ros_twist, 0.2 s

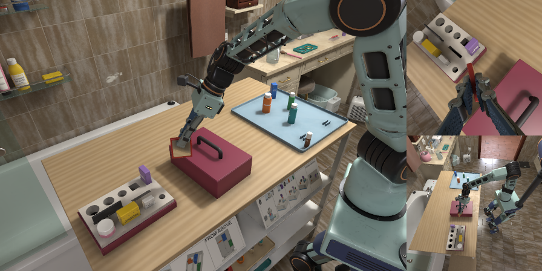R 544 89 201, 38 32 -87, 63 -78 -1, 8. Base. Camera 126 610 706, 44 -67 -60, -85 -53 -3

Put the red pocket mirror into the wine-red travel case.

twist: {linear: {x: 0.068, y: 0.127, z: -0.018}, angular: {x: -0.03, y: -0.02, z: 0.71}}
gripper: {position: 0.000}
cmd_vel: {linear: {x: 0.000, y: 0.000}, angular: {z: 0.00}}
